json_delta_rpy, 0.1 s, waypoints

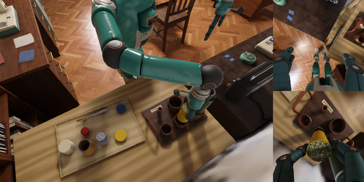R 595 -331 173, 0 1 -100, -42 91 1, 48, tips 0 -32 145, 12 33 147, -12 33 146. L 490 81 292, 0 -1 -100, 0 -100 1, 126, tips 0 75 145, 12 -74 147, -12 -74 147. Base. Camera 588 -661 742, -35 41 -84, 79 61 -3

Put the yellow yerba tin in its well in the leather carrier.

{"right": {"position": {"x": -4.0, "y": -3.0, "z": -25.0}, "rotation": {"roll": -0.4, "pitch": 0.0, "yaw": -0.5}, "grip": 0.26, "thumb": {"thumb_x": 0.0, "thumb_y": 12.6, "thumb_z": -2.8}, "index": {"index_x": 0.0, "index_y": -9.7, "index_z": -1.8}, "middle": {"middle_x": 0.0, "middle_y": -9.7, "middle_z": -1.8}}, "left": {"position": {"x": 0.4, "y": -0.7, "z": 0.7}, "rotation": {"roll": 0.2, "pitch": -0.1, "yaw": -0.1}}, "base": {"forward": 0.2, "left": 0.2, "turn_left": 0.0}}
